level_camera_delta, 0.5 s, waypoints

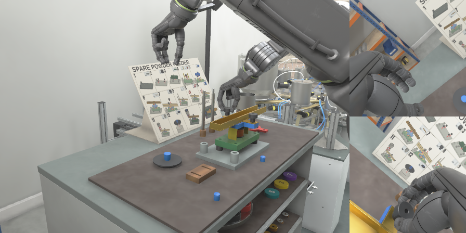R 174 252 929, -3 100 3, -75 -4 66, 18, tips 12 24 104, 21 54 105, 5 56 105, -8 33 49, -18 33 44. L -11 76 747, 0 100 0, 75 0 -66, 25, tips 13 -21 105, 20 -58 105, 5 -58 105, -8 -34 56, -18 -33 50. Base. Camera 397, 0 29 96, 100 0 0

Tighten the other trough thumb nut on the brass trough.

R498500498503598500485t506527489i497485495m500485494r499502498l500502499 L498500498500500500501t500501500i501500501m500500500r500500500l500500500
